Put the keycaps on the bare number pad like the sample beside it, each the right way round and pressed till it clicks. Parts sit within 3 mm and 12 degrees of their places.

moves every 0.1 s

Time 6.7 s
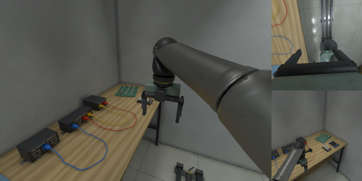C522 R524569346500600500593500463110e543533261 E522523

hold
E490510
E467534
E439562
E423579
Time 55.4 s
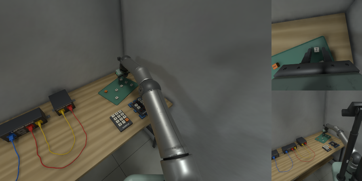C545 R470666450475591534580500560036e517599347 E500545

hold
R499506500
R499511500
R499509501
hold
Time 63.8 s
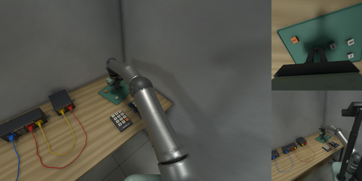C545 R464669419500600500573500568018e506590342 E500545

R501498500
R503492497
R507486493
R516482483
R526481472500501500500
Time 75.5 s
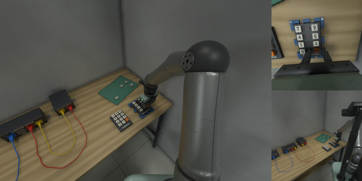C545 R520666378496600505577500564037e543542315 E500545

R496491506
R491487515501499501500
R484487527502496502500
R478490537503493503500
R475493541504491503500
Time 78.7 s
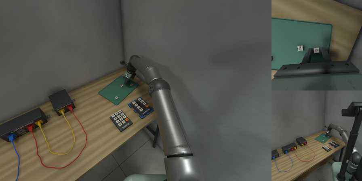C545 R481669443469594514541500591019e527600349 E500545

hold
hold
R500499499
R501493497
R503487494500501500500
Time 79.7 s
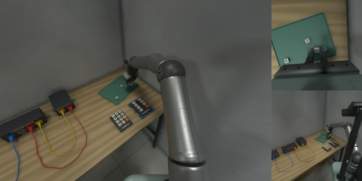C545 R487660427480594528581500558018e532569338 E500545

R518492455500550499500
R518495455499550500500
R518497455499550500500
R518499455499550499500
R517500455499550499500
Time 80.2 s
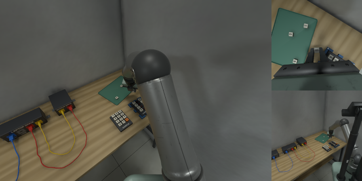C545 R497657403511594533595501467018e511548315 E500545

R517502457499548499500
R514505463499540499500
R510508473499529499500
R505510486499515500500
R501510496
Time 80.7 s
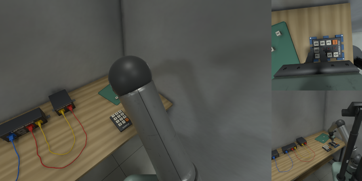C545 R503660388526594522564500423018e498547306 E500545

R499508499
R499505499
hold
R500501500
hold
hold
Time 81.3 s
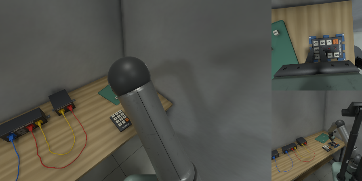C545 R503662388526594522564500423018e497548307 E500545

R499504500
R499508501
R499509501
R500508500
R501510501
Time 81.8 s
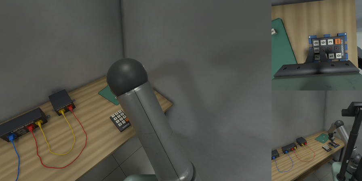C545 R503665389526594522564500423018e496550309 E500545

R501512501
R501513501
R501512501
R500507501
R500502500
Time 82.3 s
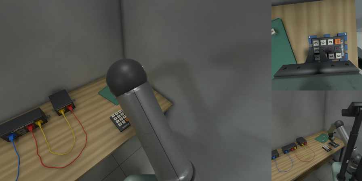C545 R503666389526594522564500423018e496550309 E500545

R500501500500500500500
hold
hold
R500501500500500500518
hold
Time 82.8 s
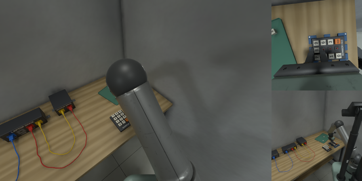C545 R503666388527594522564500423034e496550308 E500545

hold
hold
R499496502
R496490505
R490486513499498501500
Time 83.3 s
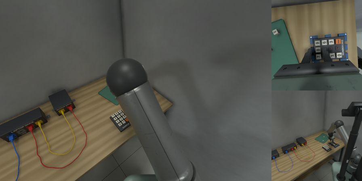C545 R501663390526594522564500423036e496550308 E500545

R482485525498494503500
R477489535496490504500
R473493540495488504500
R471497541495487505500
R471500541495486505500
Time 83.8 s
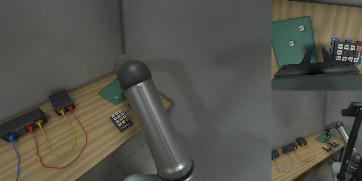C545 R487658410515597518579499438036e500558320 E500545

R472503541495486505500
R472505541494486504500
R474507537495488504500
R478510530496490503500
R485511521497493502500
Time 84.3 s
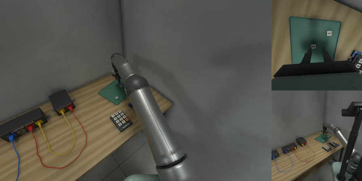C545 R474662429506599510591499458036e502586338 E500545

R493511511499496501500
R498509504
R499505501
R500504500
R500502500
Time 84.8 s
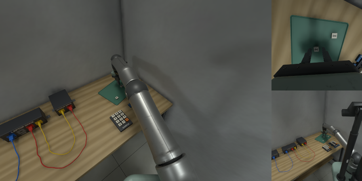C545 R473666431505599509591500460036e502595341 E500545

hold
hold
hold
R499505500500501500500
R498511500
R499509500
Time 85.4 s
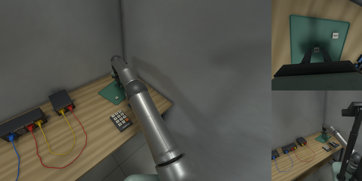C545 R472669431505599509591499459036e502596342 E500545

hold
hold
hold
R500500500500500500464
hold
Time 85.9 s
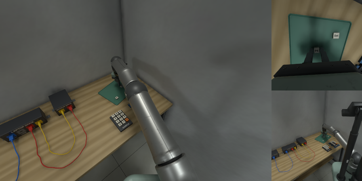C545 R472669431505599509591500459018e502596342 E500545

hold
hold
R500499500
R502493497
R505486493500501500500
R513481482500504500500
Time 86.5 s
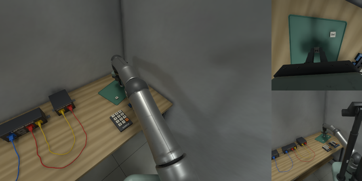C545 R474665428505599510590500457018e502591340 E500545

R521481471500506500500
R527483462500508500500
R530488459499511500500
R531492457499511500500
R532495457499511500500
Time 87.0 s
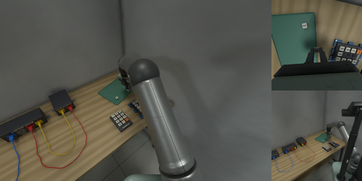C545 R490658407506599509581501442018e507560326 E500545

R532497457499511500500
R531498458499511500500
R531499458499511499500
R530501458499511499500
R526504464500509500500
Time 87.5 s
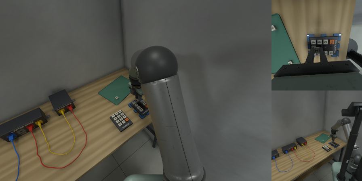C545 R507657384508599508568500426018e513544311 E500545

R520506472500507500500
R512508485
R504509495
R500508500
R499505500
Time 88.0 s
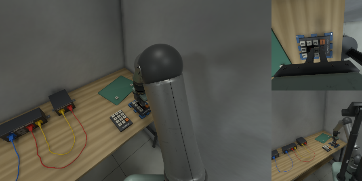C545 R511661379508599507564500423018e515541308 E500545

hold
R500501500
hold
hold
R499504501
R499507501
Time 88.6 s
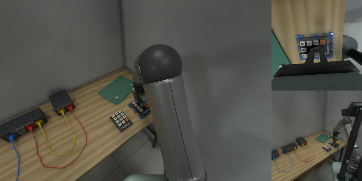C545 R511663379508599507564500423018e514542309 E500545

R499508501
R500508500
R500511500
R500513500
R501513500
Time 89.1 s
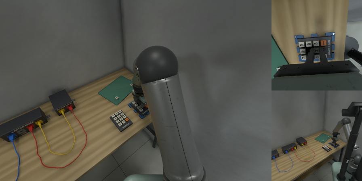C544 R511666379508599507564500423018e513544312 E500545

R500512500
R500507500
R500502500
R500500500
hold
hold
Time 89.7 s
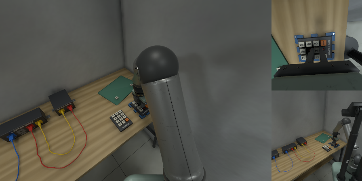C545 R511666379508599507564500423018e513543311 E500545

R500500500500501500519
hold
hold
hold
R498497501
R495491502
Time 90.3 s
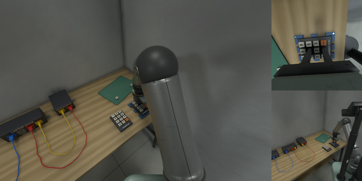C545 R510665379508599507564500423037e513543311 E500545

R487486506499498501500
R475485512499496501500
R465489517499495501500
R459494519498493502500
R458497520498492503500
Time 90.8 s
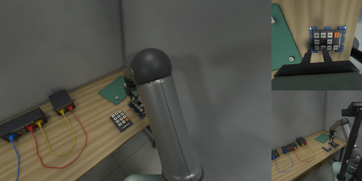C545 R495659386506600505570500428037e509546312 E500545

R457500520498492502500
R456503519498492502500
R457505520498492502500
R462507518498493502500
R469511515498494502500
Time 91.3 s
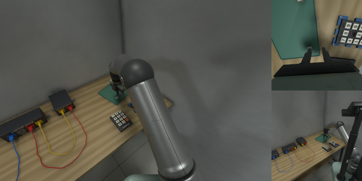C545 R472661396502600501579499439037e501559322 E500545

R480512510499496502500
R492511505
R499508501
R500506500
R500504500
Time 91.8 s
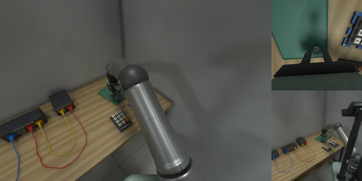C545 R467666399500600500582500442037e499565325 E500545

hold
hold
hold
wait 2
R500505500
R500510499
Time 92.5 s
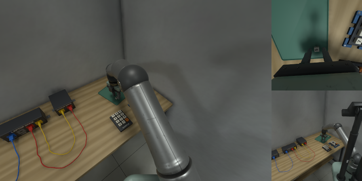C545 R467668399500600500582500442037e499566326 E500545

R500508499
hold
hold
R500500501500500500463
hold
R500500500
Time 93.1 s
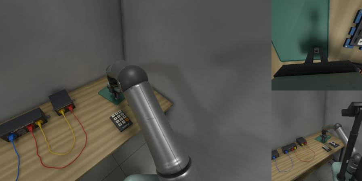C545 R467669399500600500582500442018e499567326 E500545

hold
R500498500
R503492499
R508484497
R521479492500503500500
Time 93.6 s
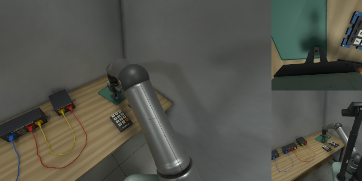C545 R468665398500600500582500442018e500564325 E500545

R534478486500506500500
R544482482499509500500
R549488481499510500500
R550494481500510500500
R550497480500510499500
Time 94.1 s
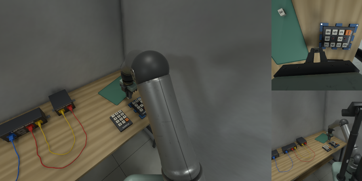C545 R492657389499600501571501430018e512548316 E500545

R543502483499508499500
R534506487499506500500
R519509493500504500500
R506509498
R499508500
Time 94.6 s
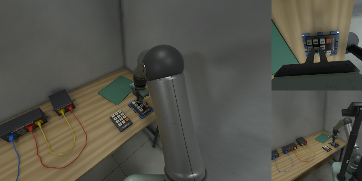C545 R507660384500600500564500423018e517544314 E500545

R499505500
R500502500
hold
hold
hold
R499504500
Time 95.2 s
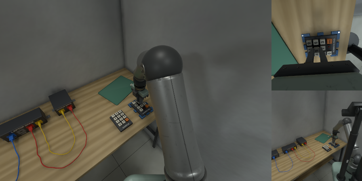C545 R507662383500600500564500423018e517545314 E500545

R499508501
R499507501
R500504500
hold
R500501500
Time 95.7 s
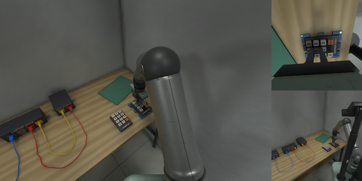C545 R507665384500600500564500423018e516546316 E500545

hold
hold
R500500500500500500519
hold
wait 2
R500497502
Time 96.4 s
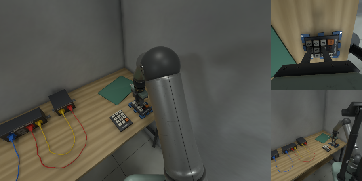C545 R507665384500600500564500423037e516546316 E500545

R498490506
R495486516500498500500
R492486530500495499500
R489491542500492499500
R487495547501490500500
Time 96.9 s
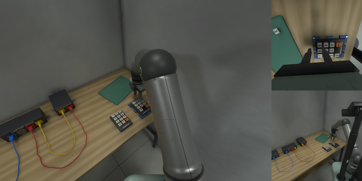C545 R503658396501600500569499428037e515551321 E500545

R487498549501489500500
R486501549501488499500
R487505549501488499500
R487506549502489500500
R487508545502490500500
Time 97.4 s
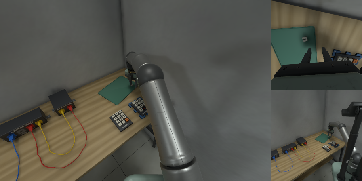C545 R496659423502600502583500445037e513574338 E500545

R490511537501492500500
R493512525501494500500
R497511511
R499508502
R500505501
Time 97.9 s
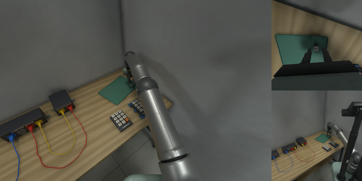C545 R493665434502600503588500452037e513595345 E500545

R499503501
R500501500
hold
hold
hold
hold
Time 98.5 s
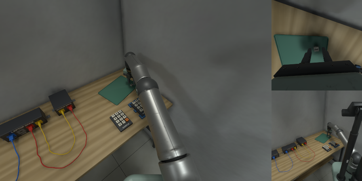C545 R493666434502600503588500452037e513595345 E500545

R499505501
R499510501500501500500
R499508500
hold
hold
hold
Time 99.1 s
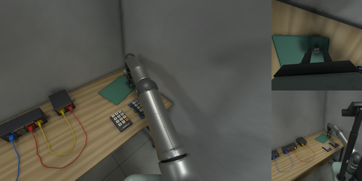C545 R492669434502600503587500451037e513596346 E500545

R500500500500500500463
hold
hold
hold
R500499500
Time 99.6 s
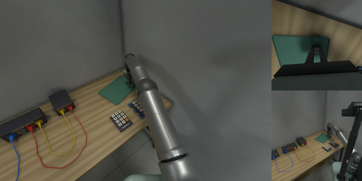C545 R492669434502600503587500451018e513596346 E500545

R501493497
R503486492500499500500
R508482480500492500500
R511482469500484500500
R515484460500478500500
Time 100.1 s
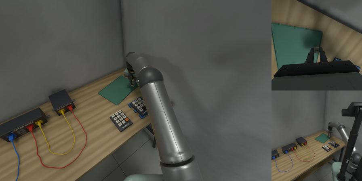C545 R496661424501600504594500467018e514577339 E500545

R517488455500474500500
R518491451499471499500
R518494450499471499500
R518497451499471500500
R518498451499471500500
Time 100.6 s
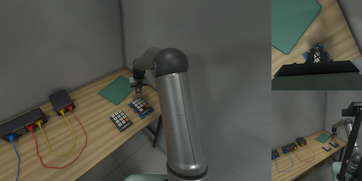C545 R506657397499600505598500521018e524551323 E500545

R518499450499471499500
R518500451499471499500
R516503457499475500500
R513506465499480500500
R508508479499488500500
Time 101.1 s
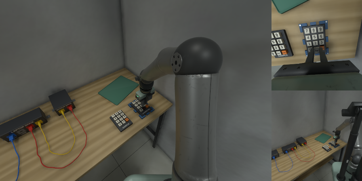C545 R515658375498600503578500563018e534538310 E500545

R503509493
R500508499
R500506500
hold
hold
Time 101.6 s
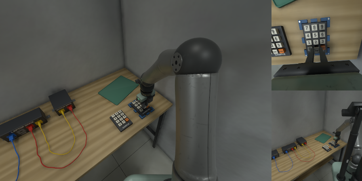C545 R515661374498600503577500564018e535539311 E500545

hold
R499504500
R498508501
R499507501
R500505500
